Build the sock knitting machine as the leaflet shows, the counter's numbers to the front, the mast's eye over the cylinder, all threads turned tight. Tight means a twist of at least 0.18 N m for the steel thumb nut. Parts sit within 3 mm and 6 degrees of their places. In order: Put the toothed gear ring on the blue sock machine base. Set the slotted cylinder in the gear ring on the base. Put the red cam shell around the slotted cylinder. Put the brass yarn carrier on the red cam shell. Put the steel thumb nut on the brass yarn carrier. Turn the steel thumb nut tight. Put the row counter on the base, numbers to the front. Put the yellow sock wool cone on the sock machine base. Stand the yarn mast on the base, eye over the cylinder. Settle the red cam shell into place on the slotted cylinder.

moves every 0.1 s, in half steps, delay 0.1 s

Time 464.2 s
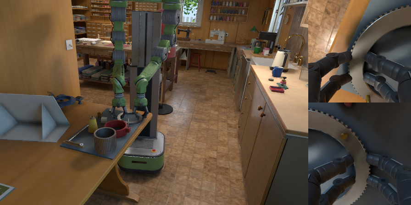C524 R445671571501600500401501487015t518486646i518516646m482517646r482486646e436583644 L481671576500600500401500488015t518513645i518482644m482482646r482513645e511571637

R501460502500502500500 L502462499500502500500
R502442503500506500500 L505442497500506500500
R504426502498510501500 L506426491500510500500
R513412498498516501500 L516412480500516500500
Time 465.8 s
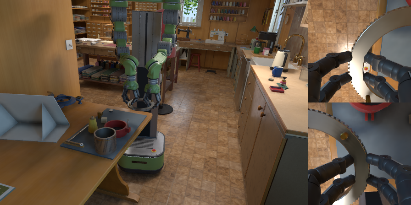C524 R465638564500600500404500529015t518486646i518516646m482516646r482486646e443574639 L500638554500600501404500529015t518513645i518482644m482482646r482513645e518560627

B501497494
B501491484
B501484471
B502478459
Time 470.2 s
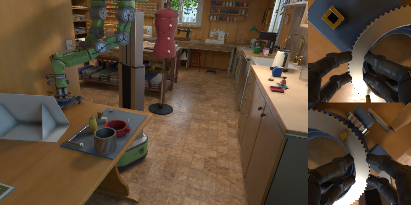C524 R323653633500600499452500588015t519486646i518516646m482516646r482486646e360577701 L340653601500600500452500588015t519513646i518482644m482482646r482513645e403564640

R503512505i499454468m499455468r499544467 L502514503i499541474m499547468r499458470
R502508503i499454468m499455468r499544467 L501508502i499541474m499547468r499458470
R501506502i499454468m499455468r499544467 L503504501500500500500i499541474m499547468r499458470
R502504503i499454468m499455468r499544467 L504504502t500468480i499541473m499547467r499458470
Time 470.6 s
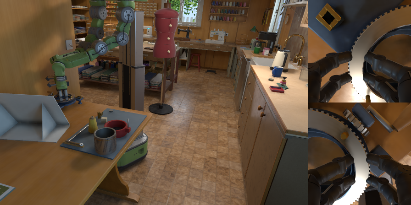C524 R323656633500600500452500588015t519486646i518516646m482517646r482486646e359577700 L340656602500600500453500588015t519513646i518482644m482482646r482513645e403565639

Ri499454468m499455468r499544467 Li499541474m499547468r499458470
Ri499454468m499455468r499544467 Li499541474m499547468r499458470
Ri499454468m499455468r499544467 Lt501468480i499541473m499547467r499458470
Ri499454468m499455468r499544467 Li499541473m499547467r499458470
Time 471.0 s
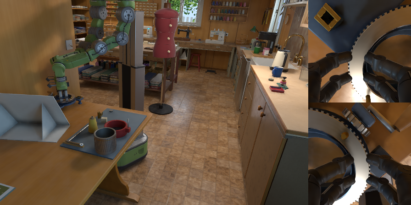C524 R323657633500600499452501588015t519486646i518516646m482516646r482486646e359578700 L340657602500600500453500588015t518513645i518482644m482482646r482513645e402565639

Ri499454468m499455468r499544467 L501494502i499541473m499547467r499458470
Ri499454468m499455468r499544467 Li499541473m499547467r499458470
Ri499454468m499455468r499544467 Li499541474m499547468r499458470
Ri499454468m499455468r499544467 Li499541473m499547467r499458470
R501500502t500525487i499465481m499465481r499534480 L501498502t501476487i499531483m499536480r499468481
Rt500508497i500489496m500489496r500511496 Lt500493497i500510497m500512496r500489496
Rt500499500i500500501m500500501r500499500 Lt500501500i500500501m500500501r500501500
Rt500499500i500501500m500501500r500499500 Lt500501500i500499500m500499500r500501500
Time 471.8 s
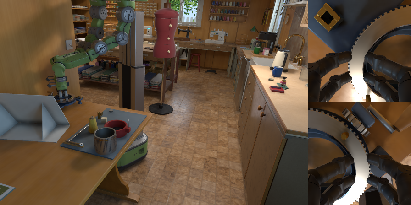C524 R323657633500600499452501588017t518485646i518518646m482518646r482486646e359577700 L340657602500600500453500588017t518514646i518481645m482481646r482514646e402565639

Rt500498500i500501500m500501500r500498500 Lt500501500i500499500m500499500r500501500
Rt500497500i500501499m500501499r500498500 Lt500504500i500497500m500498499r500504500
Rt500492501i500505500m500505500r500492501 Lt500508500i500493501m500495500r500508500
Rt500491501r500490501 Lt500507500i500495501m500496500r500508500
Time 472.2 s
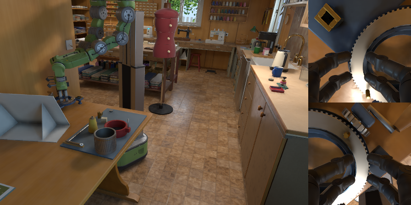C524 R323657633500600499452501588021t518483646i518519646m482519646r482484645e359577700 L340657602500600500453500588022t518517646i518479645m482480646r482516646e402565639

Rt500494500r500489501 Lr500506501
Rt500498500i500502500r500490501 Lt500502501i500500501
R501494502m500501500r500497501 L503494501
R501480502r500501500 L504482502
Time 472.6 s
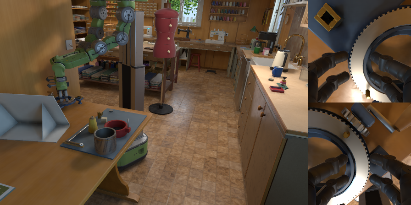C524 R323658633500600500452500588032t518476646i518523647m482523646r482474646e359577700 L340657602500600500453500588032t518523646i518475646m482477646r482523646e402565639

R501466502 L502468503
R502456503r500502500 L502458503
R504458502 L501458502
R502474503 L501474502
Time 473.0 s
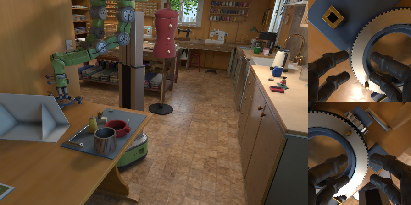C524 R324651633500600499452501588032t518476647i518524647m482524646r482475646e360577701 L341651602500600500453500588032t518524647i518476647m482476646r482524647e404564640

R500490500
hold
hold
R501474502t500497500i500504500m500504500r500497500 L513478479497496507500
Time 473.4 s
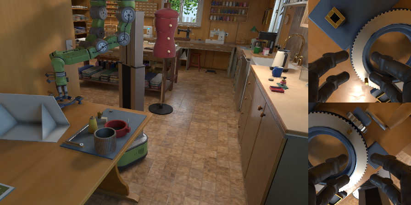C524 R323649633500600499452500588032t518476647i518524647m482524646r482476647e360576701 L340649602500600500453500588032t518524647i518476647m482476646r482524647e404563640

R502448503t500491500i500510500m500510500r500491500 L524456457493492514500
R504424502t500486500i500514500m500515500r500486500 L535436441489488519500
R504414502t500483500i500517500m500517500r500483500 L539430433487486521500
R503412501t500483500i500518500m500518500r500482500 L542424426486484522500
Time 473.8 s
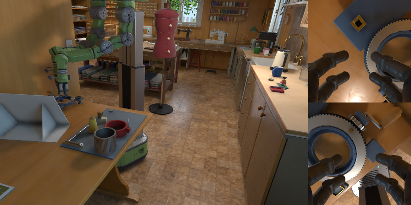C524 R324638633500600499452501588054t518465647i518534647m482535647r482466647e360575702 L345640592490599494448500585032t518524647i518476647m482476646r482524647e411564641

R500422500t500482500i500519500m500518500r500481500 L541426425484484520500
R498438501t500482500i500519500m500519500r500481500 L540426427484486520500
R498454501t500482500i500519500m500519500r500481500 L542426429484486520500
R499476503t500483500i500518500m500518500r500482500 L544424432483484518500
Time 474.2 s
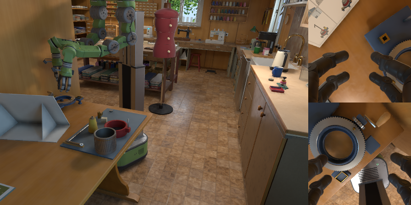C524 R324623633500600499452501588100t518442647i518557647m482557647r482443647e360570702 L353624577476596482439499579032t518524647i518476647m482476646r482524647e422564642

R501488502t500486499i500514499m500514499r500486499 L547422433482484519500
L549424436482484519500
Rt500497500 L550424438482484519500
Rt500500501 L550424438479484519500
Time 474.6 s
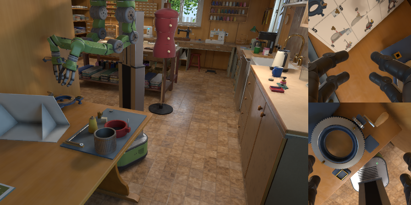C524 R324621633500600499452500588126t518425646i518574646m482574646r482426646e360569701 L362609562466588468430499572032t518524647i518476647m482476646r482524647e429563644

L552424437478484517500e521506503
Rt500501500e498502497 L554424440478484517500e519506499
Re499498498 L553424443479484516500e516504499
L554422445478484517500
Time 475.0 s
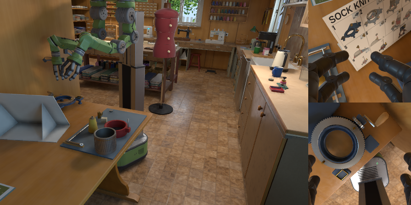C524 R324621633500600499452500588126t518426647i518574646m482574646r482426646e360569701 L373593549460578452423500564032t518524647i518476647m482476646r482524647e434563645

L555422446478484517500
L557426448478484514500
L553430453479486512500
L543444464482488509500
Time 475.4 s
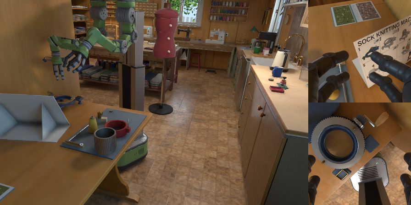C524 R324621633500600500452500588126t518426647i518574646m482574646r482426646e360569701 L384577537458565437417500555032t518524647i518476647m482476646r482524647e437563644

L532458476487492509500
L518476488492494506500
hold
hold
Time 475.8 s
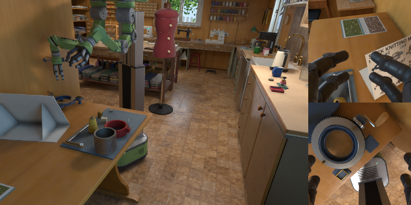C524 R324621633500600500452500588126t518426647i518574646m482574646r482426646e360569701 L390570531458557429414499551032t518524647i518476647m482476646r482524647e439563644

hold
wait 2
R501498504 L499496506
L500496507
R501498504
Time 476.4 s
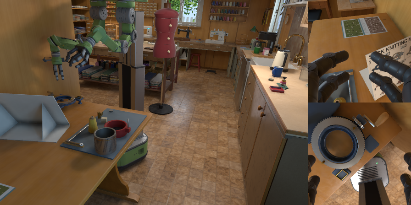C524 R324621633500600500452500588126t518426647i518574646m482574646r482426646e360569701 L390570532459557429414500550032t518524647i518476647m482476646r482524647e439563644

hold
hold
hold
B499504503
B498511508
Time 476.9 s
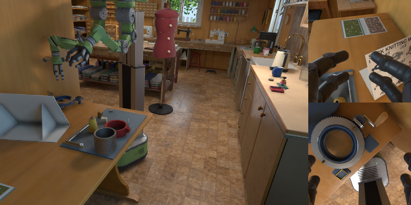C524 R324621633500600500452500588126t518426647i518574646m482574646r482426646e360569701 L390570532459557429414500550032t518524647i518476647m482476646r482524647e439563644

B497519514
B496527519
B495534524
B493541529
